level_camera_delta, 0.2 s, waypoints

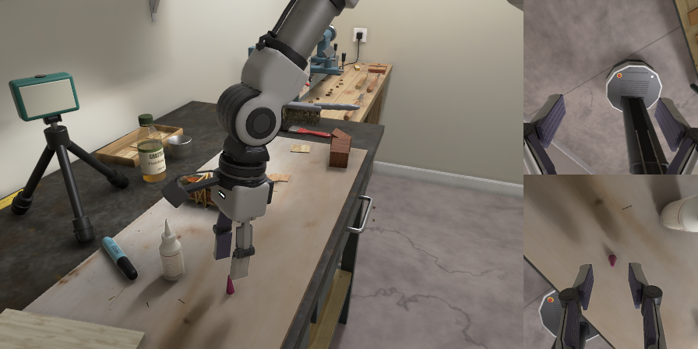R -50 374 439, -15 98 -10, -54 0 84, 40. L 371 107 10, 0 100 0, -54 0 84, 96. Camera 440, 0 47 88, 100 1 0

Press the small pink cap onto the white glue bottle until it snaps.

R499503500 L500500500500500500500
